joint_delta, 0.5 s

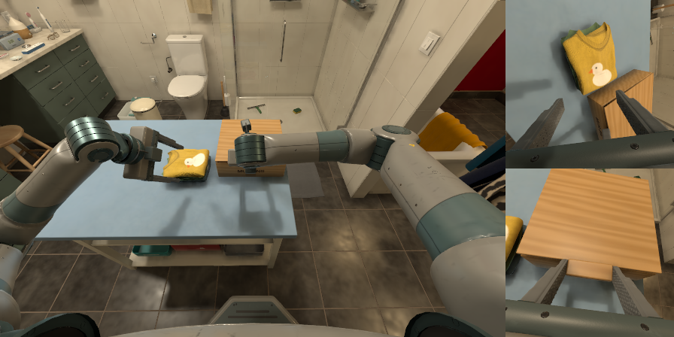R joints 72 17 -89 116 -142 98 95, 603 6 104, 58 0 -82, 0 -100 0, 80. L joints 35 49 -28 137 55 -95 -40, 544 245 170, 50 -24 -83, 84 -8 53, 96. Torso joints 767. Base. Head 0 50. Camera 132 2 637, 64 0 -77, 0 -100 0

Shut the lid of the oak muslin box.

R494500496495495495499496 B500500500
